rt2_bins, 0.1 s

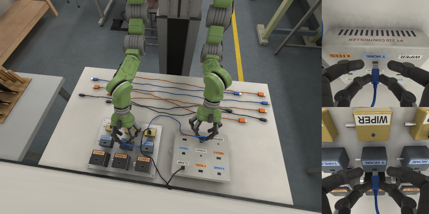R 701 -164 908, 50 0 -87, -1 100 0, 36, tips 18 -26 131, 18 26 131, -18 13 146, -18 -13 146. L 639 176 926, 50 0 -87, 0 100 0, 36, tips 18 26 130, 18 -26 131, -18 -13 146, -18 14 146. Base. Camera 864 39 1580, -46 -9 -89, -14 99 -3

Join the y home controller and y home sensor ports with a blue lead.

0 128 127 127 128 128 127 183 128 128 128 128 128 128 128 128 128 128 128 128 128 128 127 128 128 128 182 128 128 128 128 128 128 128 128 128 128 128 128 128 128 128
